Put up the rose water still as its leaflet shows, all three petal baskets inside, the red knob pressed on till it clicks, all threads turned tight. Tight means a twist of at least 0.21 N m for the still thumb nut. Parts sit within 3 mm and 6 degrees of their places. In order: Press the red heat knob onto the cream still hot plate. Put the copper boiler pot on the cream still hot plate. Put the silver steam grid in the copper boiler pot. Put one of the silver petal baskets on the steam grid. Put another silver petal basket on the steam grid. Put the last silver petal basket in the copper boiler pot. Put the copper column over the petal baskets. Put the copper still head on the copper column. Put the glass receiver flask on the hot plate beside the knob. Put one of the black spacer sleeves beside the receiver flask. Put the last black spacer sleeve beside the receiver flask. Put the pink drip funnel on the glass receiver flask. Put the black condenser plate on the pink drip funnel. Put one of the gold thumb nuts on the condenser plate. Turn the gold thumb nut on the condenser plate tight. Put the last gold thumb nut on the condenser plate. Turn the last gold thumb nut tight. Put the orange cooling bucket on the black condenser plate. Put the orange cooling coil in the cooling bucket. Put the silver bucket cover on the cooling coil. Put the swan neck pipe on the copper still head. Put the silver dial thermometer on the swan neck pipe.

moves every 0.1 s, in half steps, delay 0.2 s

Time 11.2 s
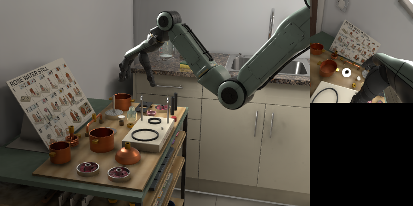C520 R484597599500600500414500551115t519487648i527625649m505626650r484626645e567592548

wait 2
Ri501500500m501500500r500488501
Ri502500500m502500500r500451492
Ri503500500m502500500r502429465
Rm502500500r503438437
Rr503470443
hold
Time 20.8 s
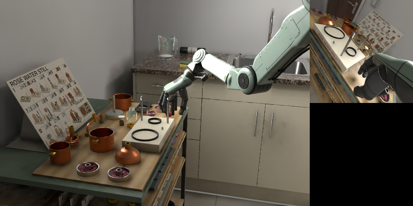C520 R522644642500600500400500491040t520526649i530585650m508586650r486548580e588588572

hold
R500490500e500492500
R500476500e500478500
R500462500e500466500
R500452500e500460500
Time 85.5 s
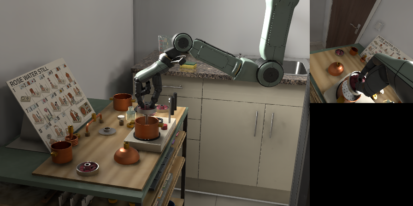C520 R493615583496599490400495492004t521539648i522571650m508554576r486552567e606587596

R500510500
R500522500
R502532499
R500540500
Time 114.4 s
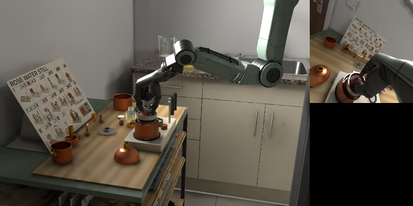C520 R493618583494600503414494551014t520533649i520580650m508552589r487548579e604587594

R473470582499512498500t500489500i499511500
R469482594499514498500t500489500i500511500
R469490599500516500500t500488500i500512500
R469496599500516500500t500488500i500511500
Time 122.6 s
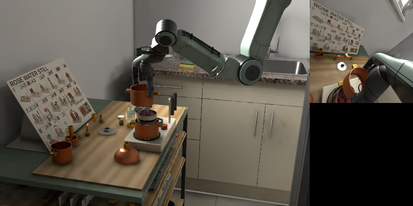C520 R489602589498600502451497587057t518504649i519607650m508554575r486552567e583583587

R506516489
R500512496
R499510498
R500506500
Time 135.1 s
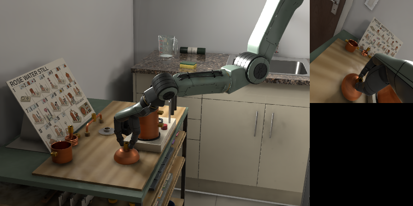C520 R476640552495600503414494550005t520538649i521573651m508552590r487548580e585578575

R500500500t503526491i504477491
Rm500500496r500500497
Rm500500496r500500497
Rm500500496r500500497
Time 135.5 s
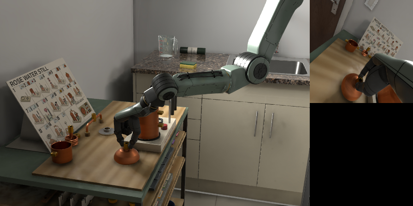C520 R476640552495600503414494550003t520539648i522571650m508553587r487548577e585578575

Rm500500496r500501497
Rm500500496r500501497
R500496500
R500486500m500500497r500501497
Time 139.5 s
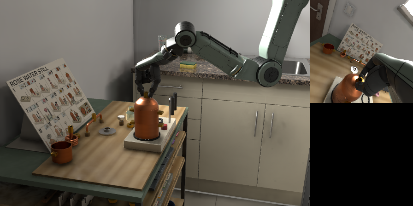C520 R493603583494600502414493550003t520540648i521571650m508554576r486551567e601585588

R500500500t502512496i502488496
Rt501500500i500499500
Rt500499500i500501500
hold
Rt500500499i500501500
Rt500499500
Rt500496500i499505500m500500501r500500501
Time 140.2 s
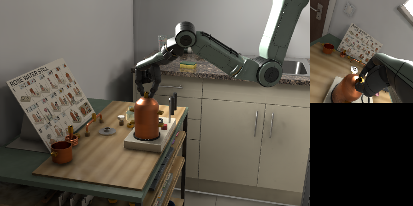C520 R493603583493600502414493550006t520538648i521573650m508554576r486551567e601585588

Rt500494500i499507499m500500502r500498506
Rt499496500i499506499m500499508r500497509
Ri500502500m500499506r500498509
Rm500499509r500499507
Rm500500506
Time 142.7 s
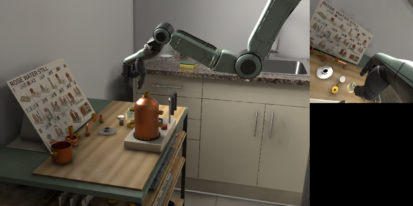C520 R478613635496600502417495556021t519528648i520585650m508552589r487548579e588581601

R494560522
R498548512
R500534504
R500520500
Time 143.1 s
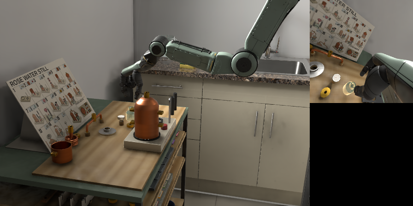C520 R475627645496600502418495557021t519528648i520585650m508552589r487548579e586580604

R499514498
R499510498
R500506500
R500502500
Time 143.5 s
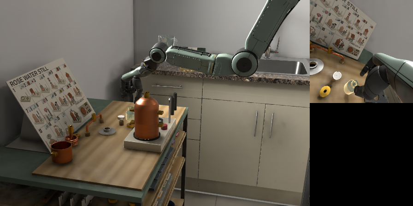C520 R475632646495600503418495558021t519528648i520585650m508552589r487548579e587580604

hold
hold
R500510500
R499522498
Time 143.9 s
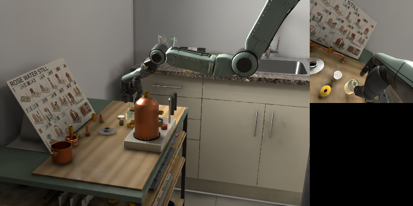C520 R475633646495600503418495558021t519528648i520585650m508552589r487548579e587580604

R499528498
R500528500
R500520500
R500514500
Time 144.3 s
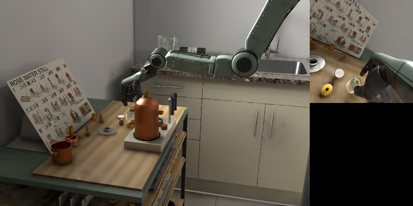C520 R475637645495600503418495557021t519528648i520585650m508552589r487548579e587580604

hold
hold
R500500500
Rt500503500i500496500
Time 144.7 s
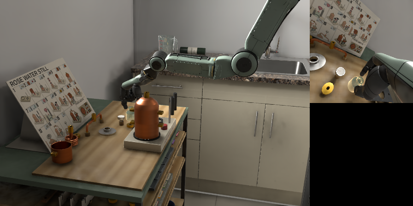C520 R475641645495600503418494558021t519528648i520585650m508552589r487548579e586580604

Rt500505500i500494500
hold
Rt500504500i501494500
Rt500503500i501494500
Rt500503500i501494500
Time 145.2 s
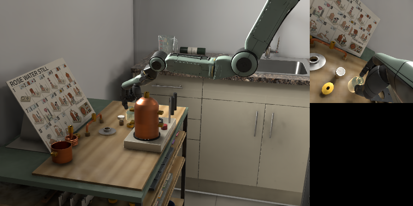C520 R475641645495600503418494558015t519532648i520580650m508552589r487548579e586580604

Rt500504500i500494500
Rt500504500i500494500
Rt500502500i500496499
Rt501509497i502490496m500500498r500500498
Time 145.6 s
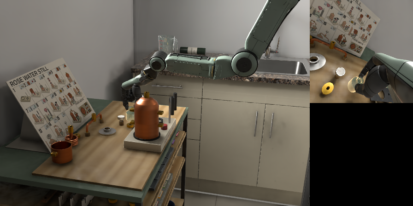C520 R475641645495600503418494557009t519535649i521574651m508552589r487548579e586580604

Rt502516495i503484494m500500496r500500496
Rt502518495i503483494
Rm500500496r500500496
Rm500500496r500500497
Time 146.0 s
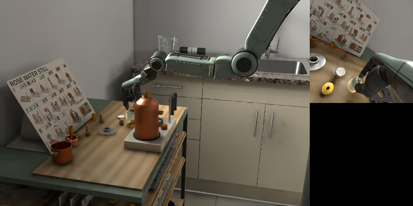C520 R475641645495600503418495557007t520536648i521572650m508553587r487548578e586580604

Rm500500496r500500497
Rm500500496r500501497
hold
R500494500m500500496r500501497
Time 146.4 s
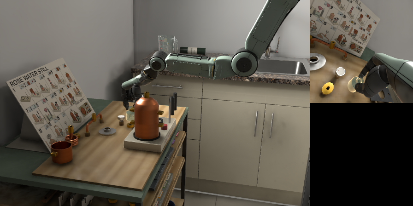C520 R475641645495600503418494557007t520536648i522572650m508553582r487548573e586580604

R502482499
R510468498499504498500m500500497r500501497
R525458497499506498500m500501498
R543454495500510500500
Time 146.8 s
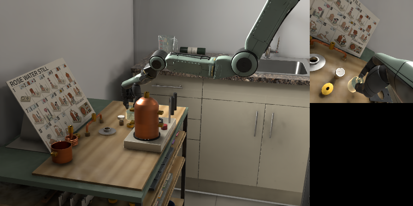C520 R475639645495600503418494557007t520536648i522572650m508553578r487550570e587580604

R567456495500516500500m500501499r500502499
R581462487500522500500
R585468476500524500500
R575476457500526500500
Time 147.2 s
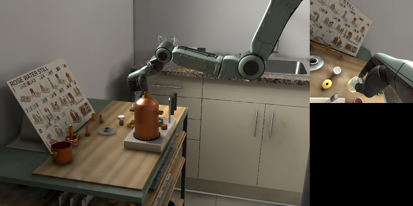C520 R484630644495600503423495564007t520536648i522572650m508554576r486551568e595583601

R553484433501528497500
R531492421501526497500
R514498423499520498500
R505504433499516498500
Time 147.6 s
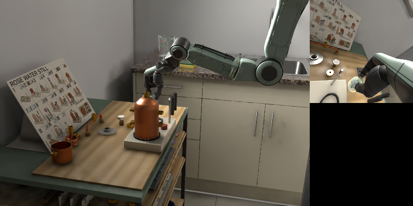C520 R500624635495600504437494578007t520536648i522572650m508554576r486552567e608586596

R502508447499512498500
R502510462499510498500
R504512479
R503512490
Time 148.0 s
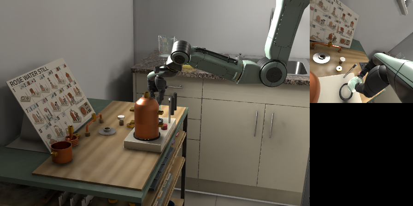C520 R502624622496600505447493585007t520536648i522572650m508554576r486552567e608586593

R501512497
R500508500498500501500
R500506500
hold
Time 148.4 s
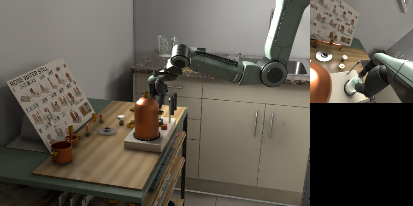C520 R503627618497600505450494587007t520536648i522572650m508554576r486552567e608586592

hold
hold
R500500500
R501504502497500499500
R499508503
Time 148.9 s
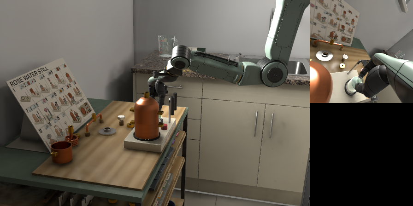C520 R503628618497600505450494587007t520536648i522572650m508554576r486552567e609586592

R499508503497500499500
R501506502
R501506502
R501508502
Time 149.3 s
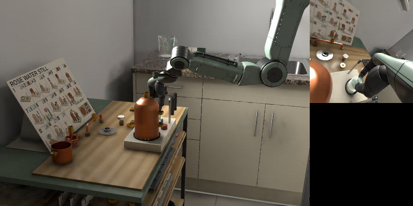C520 R503629618497600503450496587007t520536648i522572650m508554576r486552567e608586592

R500508500
R500508500
R500508500
hold
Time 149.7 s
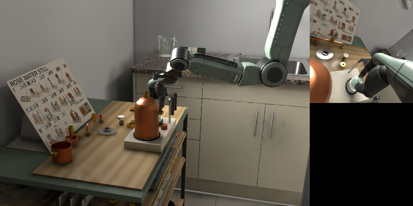C520 R503631618497600503450496587007t520536648i522572650m508554576r486552567e608586593

R500502500
hold
hold
Rt502513496i502487496
Rt500504499i500496499
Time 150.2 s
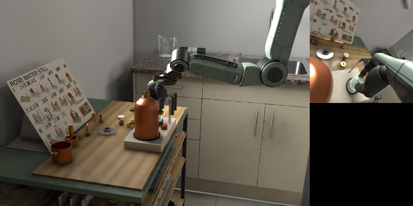C520 R503632618497600503450496587008t520536648i521572650m508554576r486552567e608586593

Rt500499500i500501500
hold
Rt500499500i500501500
Rt500499500
Rt500497500i499503500
Rt500494500i499508500m500499503r500498503
Rm500497505r500497507
Rt500498500i499505500m500498509r500497508
Rt500501500i500501500m500500505r500498508
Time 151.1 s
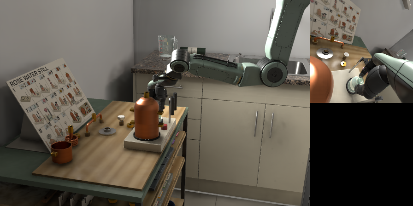C520 R503632618497600503450496587014t519532649i521577650m508554576r487552568e609586593

Rt500502500m500500504r500499506
Rm500500503r500500504
hold
Rm499500503
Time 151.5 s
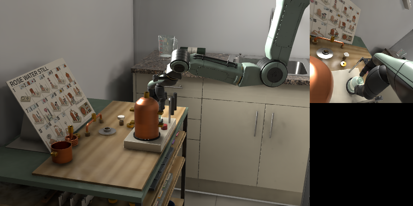C520 R503632618497600503450496587017t519530649i520582650m509552584r487548578e609586593

R500498500m499500503
R500486500
R501474502m500501502
R499464518500496500500
R495462541500492500500
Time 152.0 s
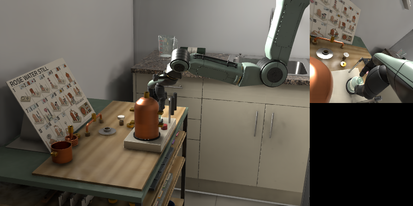C520 R503631618497600503450496587016t519531649i520582650m508551588r487549579e608586593

R486470568500488500500
R482480589502486499500
R493488600502482499500
R508492600503480501500
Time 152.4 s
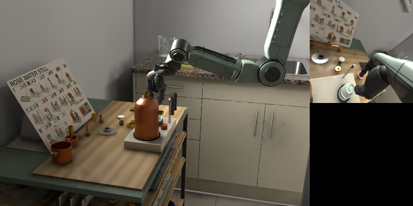C520 R502624624497600503447496585017t519531649i521582650m508552589r487549579e607586594

R536494589503480503500
R563498576503480503500
R573504559503484501500
R567508544503486501500
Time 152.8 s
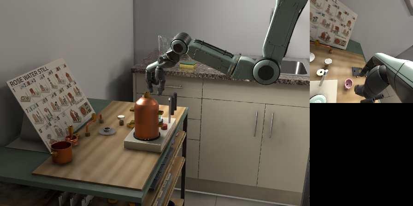C520 R503622648497600503434496575017t519531649i521582650m508552589r487549579e607586598

R555510534503488501500
R543512526500492500500
R526514517500496500500
R513514510502498499500
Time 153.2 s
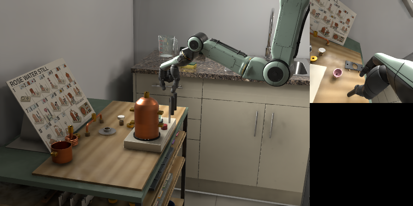C520 R518623659495600504426494567017t519531649i521582650m508552589r487549579e617587596

R504514505
R501512502
R500508500
hold
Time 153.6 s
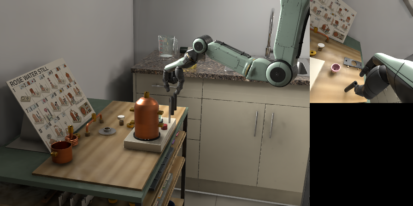C520 R522625661495600504424494565017t519531649i521582650m508552589r487549579e619587595

hold
R500500500
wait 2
R500512500
R500522500
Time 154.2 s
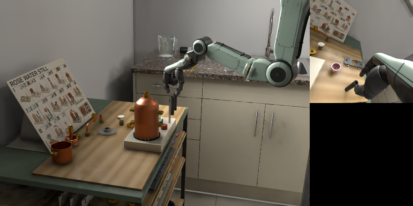C520 R522627662495600504424494565017t519531649i521582650m508552589r487549579e620587595

R500530500
R500530500
R500524500
R500516500
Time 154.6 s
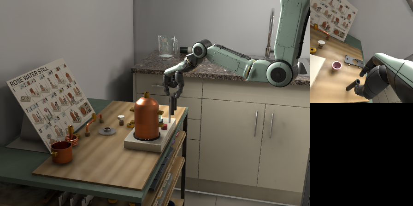C520 R521630662496600504424494565017t519531649i521582650m508552589r487549579e620587594

R500508500
hold
hold
Rt500501500i500497500
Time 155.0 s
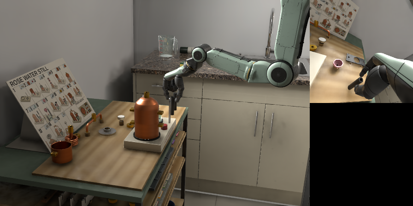C520 R521635662496600504424494565017t519531649i521582650m508552589r487549579e620587594

Rt500505500i500494500
hold
Rt500504500i500494500
Rt500504500i501494500
Ri501494500
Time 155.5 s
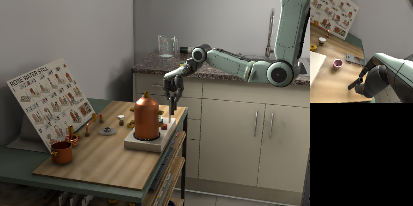C520 R521635662495600504424494565010t520535649i521576650m508552589r487549579e620587594

Rt500504500i501494500
Rt500500499i500498500
Rt501507498i501492497m500500499r500500499
Rt501514496i502486495m500500496r500500496
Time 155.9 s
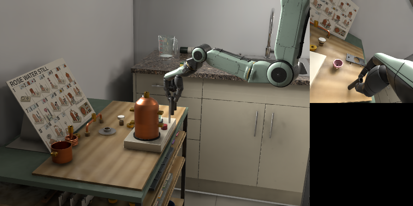C520 R521635662495600504424494565005t519537649i521571651m508552589r487549579e620587594

Rt502520494i503482493
Rm500500496r500500496
Rm500500496r500500497
Ri503483494m500500496r500500497
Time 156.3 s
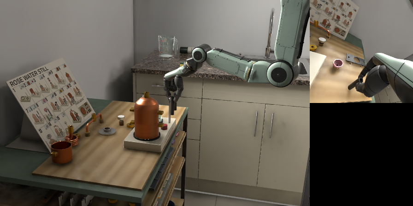C520 R521635662495600504424494565003t519538648i522569650m508552586r487549576e620587594

Rt504518495m500500496r500501497
R500498500m500500496r500501497
R500488500
R499474498m500500496r500501497
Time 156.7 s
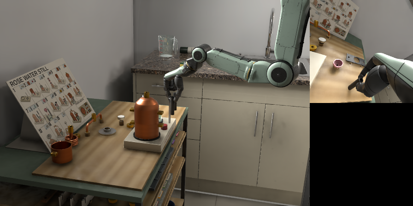C520 R521635662495600504424494565002t518539648i522569650m508553581r487549572e620587594

R498462494
R491452489t504515496i502485495m500501497r500501497
R479440474t504509498i501491497r500501498
R467432461t504508498i501493497
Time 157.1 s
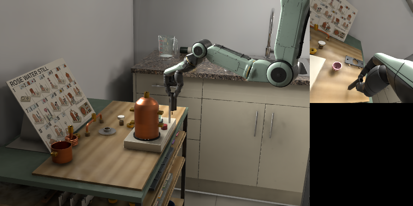C520 R521630661495600504424494565002t518539648i522569650m508553577r487550569e620587594

R458430448i501492497m500501499
R452432440t503511497i502490497r500501500
R448438435t502513496i502488496
R445442434t502515495i502486495
